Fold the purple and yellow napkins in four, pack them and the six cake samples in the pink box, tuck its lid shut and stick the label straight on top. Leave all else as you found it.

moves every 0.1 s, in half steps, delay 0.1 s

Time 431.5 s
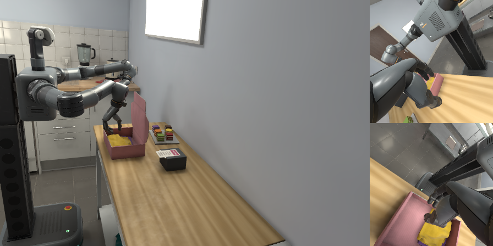C519 R418633584531593520410536473027t517525623i525568624m506568624r485569621e395579504 L398615689497597477528523593059t517491624i527416625m506416624r484416621e324584724

R501468437500512500500 L516496509492478510500e498492501
R501470437500516500500 L519494504498474504500
R501470437500518500500 L518492502500472500500
R502470438498518501500 L520492501502474499500
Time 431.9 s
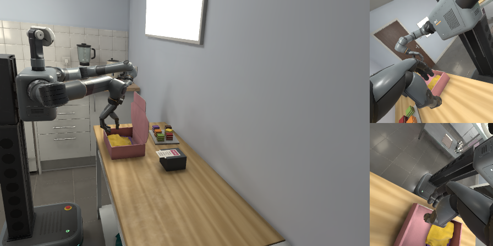C519 R418626570533593517408536482027t517525623i525568624m506568624r485569621e383567495 L402613690495595470508530595059t517491624i527416625m506416624r484416621e324584724

R501470440498518501500 L520494501502474499500
R502470438500518500500 L521496503500472500500
R501470437500520500500 L520496501500472500500
R501470437500520500500 L520494501499472498500
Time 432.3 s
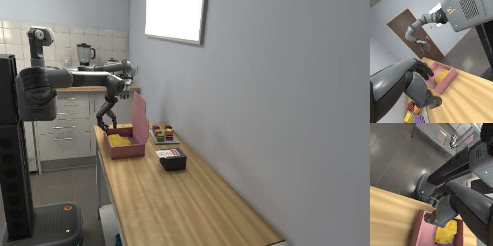C519 R418620556535593512407536496027t517525623i525568624m506568624r485569621e368555492 L407612691501596471489529595059t517491624i527416625m506416624r484416621e321583725

R501472437500518500500 L520492501499472498500
R502474441498516501500 L520494501500474500500
R503484465498510501500 L520494501500474500500
R502494489 L519496499500474500500
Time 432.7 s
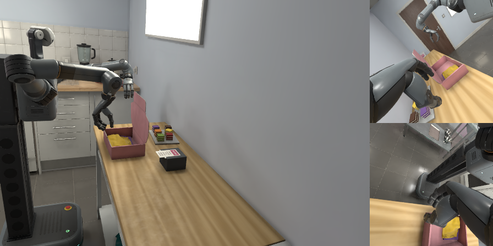C519 R419614543536593507407535508027t517525623i525568624m506568624r485569621e355545492 L411611691508596472469529591059t517491624i527416625m506416624r484416621e318582726

L513498501502484499500
hold
hold
hold
hold
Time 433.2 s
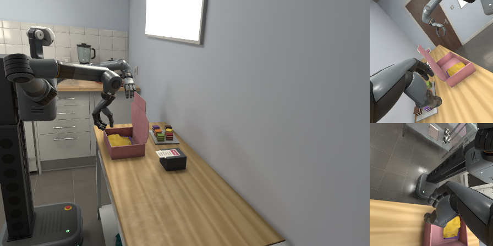C519 R419614543536593507407535508027t517525623i525568624m506568624r485569621e355545492 L414611691511596473461529587059t517491624i527416625m506416624r484416621e316581727

hold
L499500498
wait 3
B504500500
B517500500
B532500500
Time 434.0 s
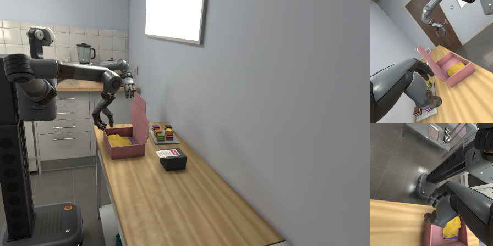C519 R419614543536593507407535508027t517525623i525568624m506568624r485569621e355545493 L414611691511596474461529588059t517491624i527416625m506416624r484416621e316581727

B542500500
B543500500
B536500500
B520500500
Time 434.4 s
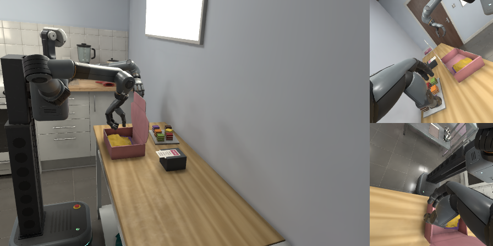C519 R435614549535593507407535508027t517525623i525568624m506568624r485569621e370545499 L430611698510596473461529587059t517491624i527416625m506416624r484416621e331581733

hold
hold
hold
hold
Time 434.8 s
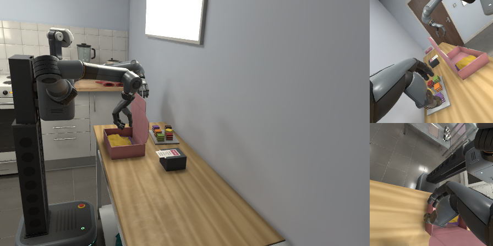C519 R439614551536593507407535508027t517525623i525568624m506568624r485569621e375545501 L433611699511596473461529588059t517491624i527416625m506416624r484416621e336581735

hold
hold
hold
hold
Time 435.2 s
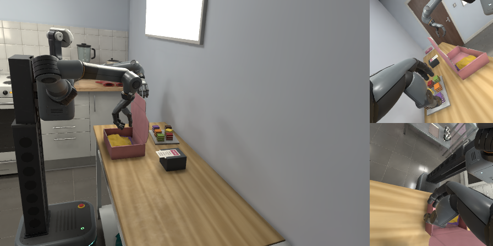C519 R439614551536593507407535508027t517525623i525568624m506568624r485569621e375545501 L434611699510596473461529587059t517491624i527416625m506416624r484416621e335581735

hold
hold
R501506502 L501506502
R500516500e500518500 L500518500e500518500
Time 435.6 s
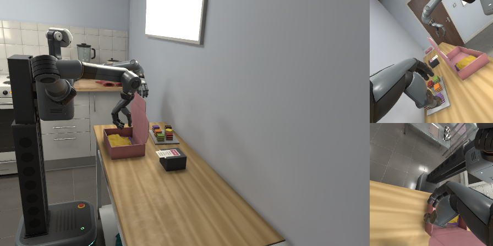C519 R439614551536593507407535508027t517525623i525568624m506568624r485569621e375545501 L434611699511596473461529588059t517491624i527416625m506416624r484416621e335581735

R499532498e500536500 L499532498e500536500
R500546500e500544500 L500546500e500544500
R501554502e503542501 L501554502e500546500
R500548500e502542499 L500548500e500544500
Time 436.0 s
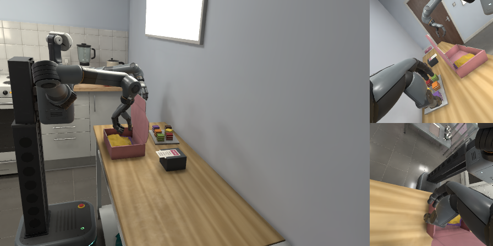C519 R439621551536593507407535508027t517525623i525568624m506568624r485569621e375551501 L433618699511596474461529588059t517491624i527416625m506416624r484416621e335587735

R499540498e500540500 L499538498e500540500
R497536499e498540501 L499536498e500538500
R498540501e500542500 L500540500e500540500
R500536500e500540500 L501536502e500540500
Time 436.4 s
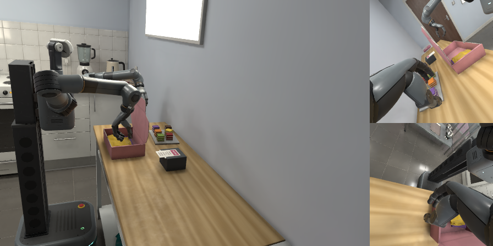C519 R439630551536593507407535508027t517525623i525568624m506568624r485569621e375560501 L433628699511596473461529588059t517491624i527416625m506416624r484416621e335597735

R500524500e497536499 L501524502e502532499
Re498518501
hold
hold
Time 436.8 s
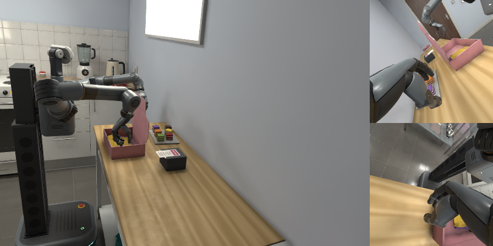C519 R439636551536593507407535508027t517525623i525568624m506568624r485569621e375567501 L434633699511596473461529587059t517491624i527416625m506416624r484416621e336603735

hold
hold
hold
Lt500504500i500495501m500497500r500503500
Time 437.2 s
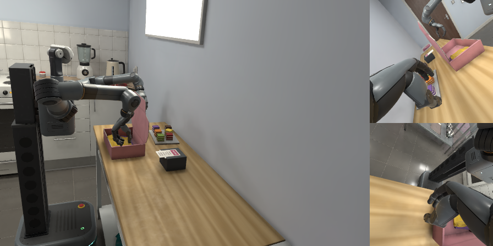C519 R439636551536593507407535508027t517525623i525568624m506568624r485569621e375567501 L434633699511596473461529588059t517491624i527416625m506416624r484416621e335603735

Lt500512501i501491501m500490501r501518492
Lt500518500i502483500m500483501r503539473
Lt500518498i502483498m500481500r503540457
Li501489498m500486499r501525458
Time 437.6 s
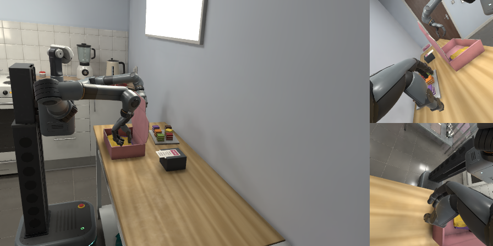C519 R439636551536593507407535508027t517525623i525568624m506568624r485569621e375567501 L434633699511596473461529588086t517504624i528402626m506404626r486445605e336603735

Li500495498
hold
Lr500500494
hold
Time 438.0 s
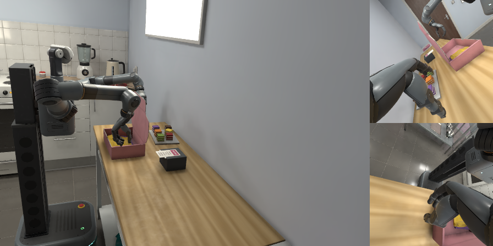C519 R439636551536593507407535508027t517525623i525568624m506568624r485569621e375567501 L434633699511596473461529588096t517512622i529397624m506393625r487460571e336603735

hold
hold
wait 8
L517504493t500495502i500499500m500501500
L533510488t500493502i500503500m500505500
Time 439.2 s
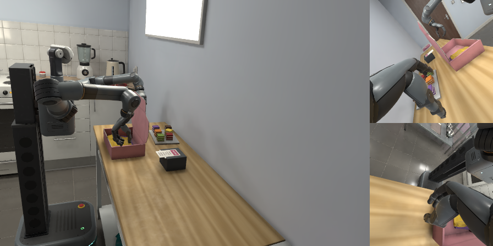C519 R439636551536593507407535508027t517525623i525568624m506568624r485569621e375567501 L434633699511596473461529588096t517512622i529398625m506393625r487460567e336603735

L541512485500502500500t500496501
L541512485t500495501i500505500m500505500
L539512486t500497500i500503500m500505500
L539510486i500504500m500505500
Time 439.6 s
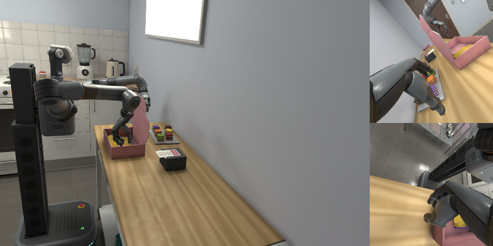C519 R439636551536593507407535508027t517525623i525568624m506568624r485569621e375567501 L442635696510596473462529588091t517507623i528401625m506398625r487460567e344606733

L539512486m500505500
L539512486500502500500t500497500i500504500m500505500
L540512488t500499500i500499500m500501500
L539514486t500496501i500504500m500505500r500499498
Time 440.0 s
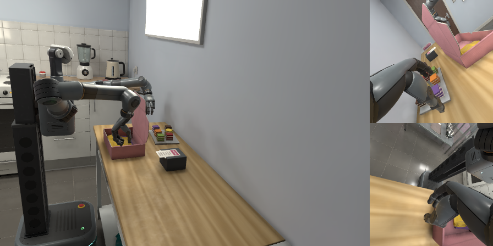C519 R439636551536593507407535508027t517525623i525568624m506568624r485569621e375567501 L450638693510596473463529588082t517503625i528406625m506404624r487460567e353608729

L533520481t500500499i500502500m500502500r500499500
L529528476t500494499i500504500m500505500
L527532475t500493499i500504500m500505500r500500501
L528532477t500491499i500504500m500505500
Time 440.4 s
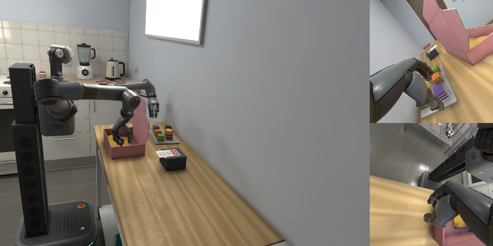C519 R439636551536593507407535508027t517525623i525568624m506568624r485569621e375567501 L458642689510596473463529588076t517500624i528408625m506408625r487459567e360610724

L527532475t500496500i500504500m500505500e524510482
L525530476i500501500m500501500e524506482
L514518486t500492500i500505500m500505500r500500498e512504489
Lt500498500i500502500m500502500r500501500
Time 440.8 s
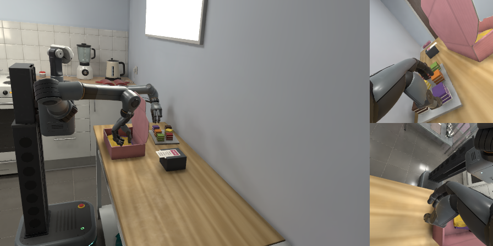C519 R439636551536593507407535508027t517525623i525568624m506568624r485569621e375567501 L464649684510596473463529588064t517493624i527413625m506413625r487459567e366613720

Lt500496500m500502500
Lt500503500m500499500r500500501
hold
R502500499 L502500499
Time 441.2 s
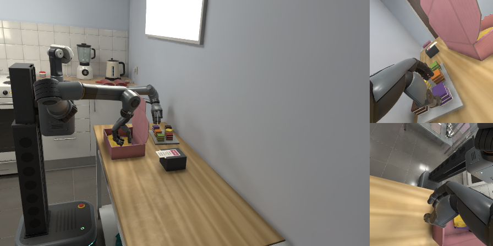C519 R439636551536593507407535508027t517525623i525568624m506568624r485569621e375567501 L464650684510596473463529588059t517490624i527415625m506415625r487460567e366613720

L502504499
L502514499
L502522499
L503524498m500501500
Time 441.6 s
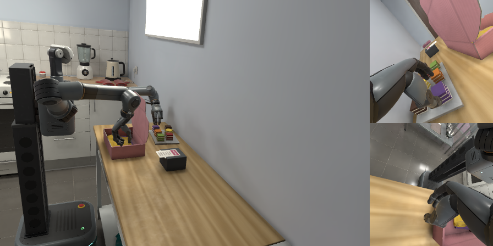C519 R439636551536593507407535508027t517525623i525568624m506568624r485569621e375567501 L465652683510596473463529588060t517491624i527415625m506415625r487460567e367613719

L503524498
L503526498
L502522499
L502516499
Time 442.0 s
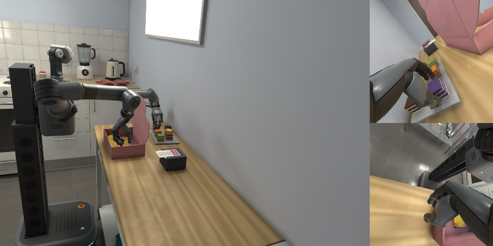C519 R439636551536593507407535508027t517525623i525568624m506568624r485569621e375567501 L465658683510596473463529588060t517492624i527415625m506415625r487460567e367616718

L500512500
L499512498
L499512498
L500512500
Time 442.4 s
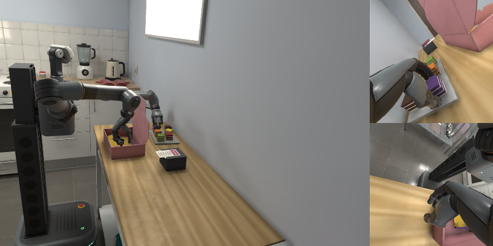C519 R439636551536593507407535508027t517525623i525568624m506568624r485569621e375567501 L465661683510596473463529588060t517492624i527415625m506416625r487460567e367618718

L500508500
hold
Lt499500500
hold
L500504500
Lt500495500i500504500m500505500
hold
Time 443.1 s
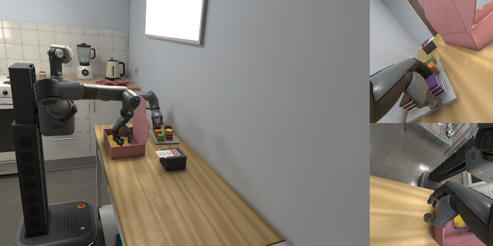C519 R439636551536593507407535508027t517525623i525568624m506568624r485569621e375567501 L465662683510596474463528588060t517491624i527415625m506416625r487460567e368618718

Li500504500m500505500
Lt500496500i500505500m500505500
Lt500496500i500505500m500505500
Lt500496500i500505500m500505500
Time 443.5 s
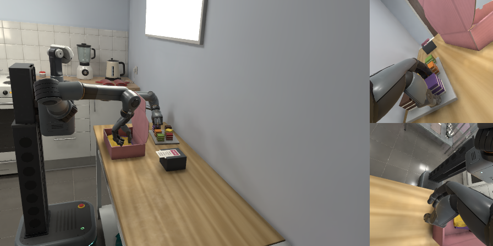C519 R439636551536593507407535508027t517525623i525568624m506568624r485569621e375567501 L465662683510596474463528588049t517487624i527420625m506422625r487460567e368618717

Lt500496500i500505500m500505500
Lt500501500i499506500m500501500
Lt500501500
Lt500497500i500501500m500502500
Lt500494499m500503499r500500497
Li500501499
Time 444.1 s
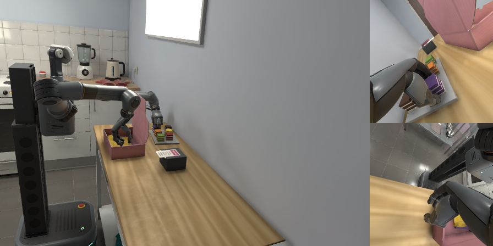C519 R439636551536593507407535508027t517525623i525568624m506568624r485569621e375567501 L465662683510596473463528588044t517486624i526426625m506425625r487460567e368618717

Li500503499m500503499r500500497
Lt500496500r500500497
hold
Lr500499498
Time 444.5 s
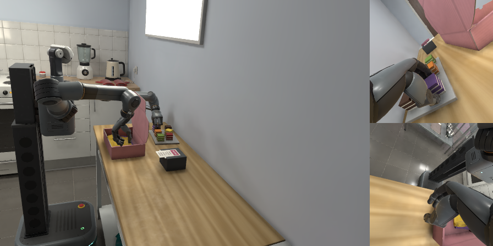C519 R439636551536593507407535508027t517525623i525568624m506568624r485569621e375567501 L465662683510596473463528588041t517484623i526426624m506427624r487460563e368618717

hold
L500496500
L500490500
L497478499
L497468499e496482508
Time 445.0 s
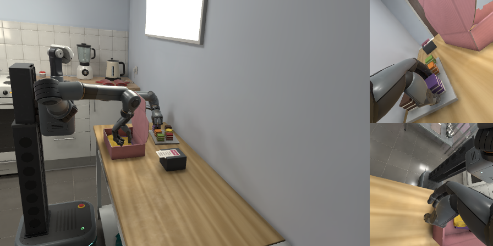C519 R439636551536593507407535508027t517525623i525568624m506568624r485569621e375567501 L465661683510596473463528588040t517484623i526427624m506427624r487459561e367618718

L494458502e495476511
L491450504t501496500m500502500
L479446509
L464446519
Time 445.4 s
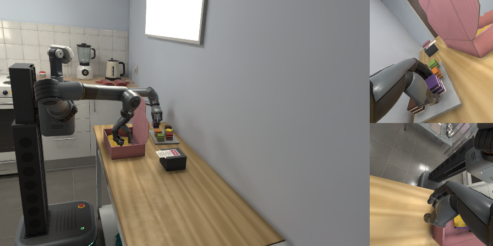C519 R439636551536593507407535508027t517525623i525568624m506568624r485569621e375567501 L464653683510596473463528588040t517483624i526427624m506428624r487459561e366614720

L446450527
L430458535
L421464536e420478542
L415468535e415474538
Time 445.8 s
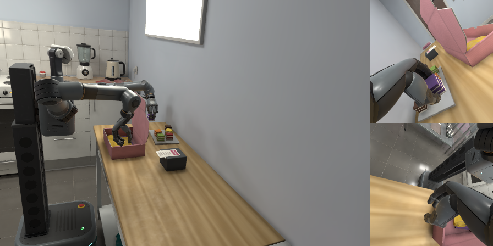C519 R439636551536593507407535508027t517525623i525568624m506568624r485569621e375567501 L453642688510596473463528588039t517483624i526427624m506428625r487459561e355610728

L412472530e413476532
L411474521498500501500t499496499i500502500e411476525
L408474510498498501500e410470519
L408472499e406458510
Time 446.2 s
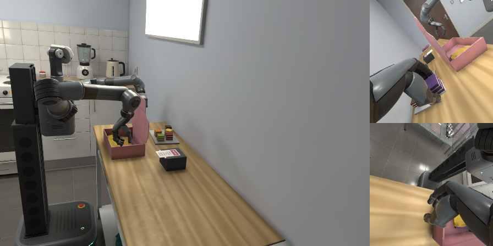C519 R439636551536593507407535508027t517525623i525568624m506568624r485569621e375567501 L434635695511596473462529588039t517483624i526427624m506428625r487459561e336604735

L410472483
L415472470500498500500
L422472456
L430474441
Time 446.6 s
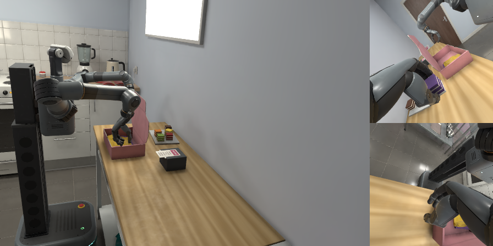C519 R439636551536593507407535508027t517525623i525568624m506568624r485569621e375566501 L415629692512596473461529587039t516483623i526428625m506428625r487459561e316594736

L444478427
L462480417
L485482412
L507486409
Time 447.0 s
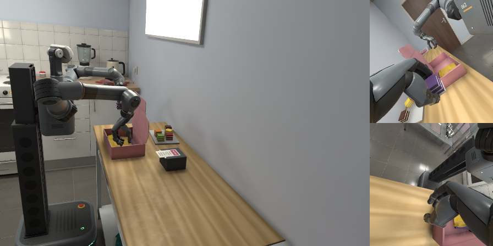C519 R439636551536593507407535508027t517525623i525568624m506568624r485569621e375566501 L402624676512596474460529587039t516483623i526428625m506428625r487459561e305585732

L521494409e563528516
L528500409t501496500m500503500
L530502408500500500500
L530506408
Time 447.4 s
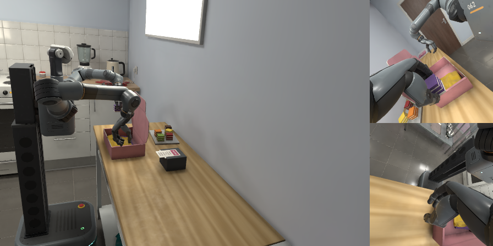C519 R439636551536593507407535508027t517525623i525568624m506568624r485569621e375567501 L406623656511596474460528587039t516483623i526428625m506428625r487459561e318590735

L527512407
L526516408
L523518408
L520520407
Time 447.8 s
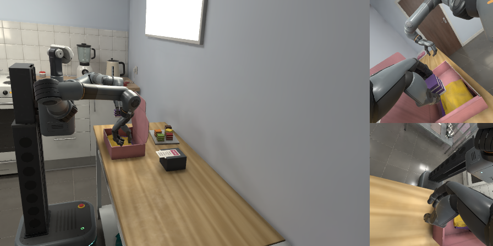C519 R439636551536593507407535508027t517525623i525568624m506568624r485569621e375567501 L412626636510596474460528587038t517483624i526428625m506428625r487459561e338596734

L518524408
L517528410e584514461
L514532413e578516458
L512536417
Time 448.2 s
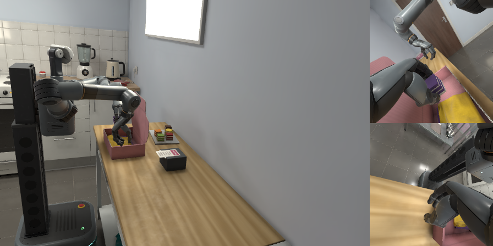C519 R439636551536593507407535508027t517525623i525568624m506568624r485569621e375567501 L416631616511596475460527587038t517483624i526428625m506428625r487459561e358599727

L512540425
L513544436
L512544449
L509540460
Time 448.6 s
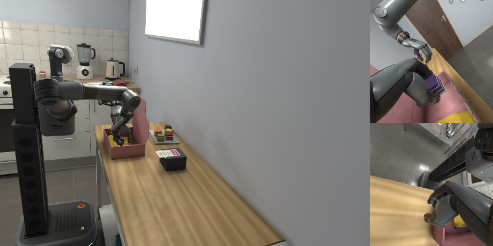C519 R439636551536593507407535508027t517525623i525568624m506568624r485569621e375567501 L418639599511596475460527587038t517483624i526428625m506428625r487459561e372605716

L507532467
L504526473
L503518483
hold
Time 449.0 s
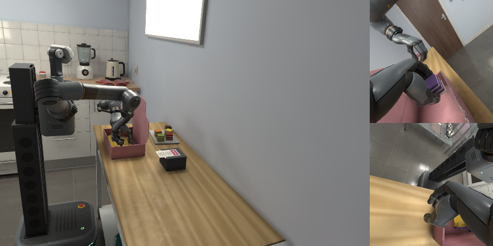C519 R439636551536593507407535508027t517525623i525568624m506568624r485569621e375567501 L420647592511596475460527587038t517483624i526428624m506429625r487459561e377612710

hold
hold
hold
hold
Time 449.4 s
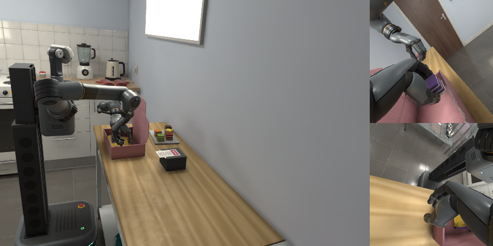C519 R439636551536593507407535508027t517525623i525568624m506568624r485569621e375567501 L420648591512596475460527587038t517483624i526428624m506429625r487459561e377613709

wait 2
L502510499
L503522493
L503532491
L503536491
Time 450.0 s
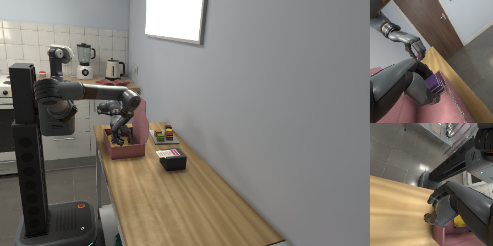C519 R439636551536593507407535508027t517525623i525568624m506568624r485569621e375567501 L420650590512596475460528587038t517483624i526428625m506429625r487459561e377615708

L503536491
L502536492
L501532494
L501528497
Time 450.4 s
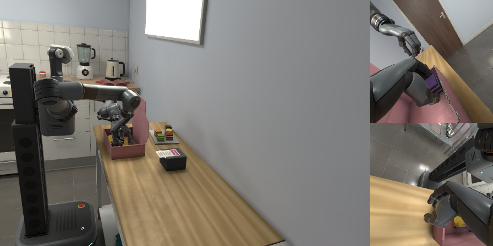C519 R439636551536593507407535508027t517525623i525568624m506568624r485569621e375567501 L421658588511596475460527587038t517483624i526428624m506429625r487459561e378620706

L500524500
L500518500
L500512500
L500508500
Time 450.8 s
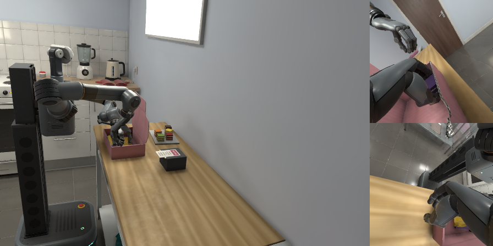C519 R439636551536593507407535508027t517525623i525568624m506568624r485569621e375567501 L421664588511596475460527588038t517483624i526428625m506429625r487459561e377624705

L500504500
hold
L500500500
hold
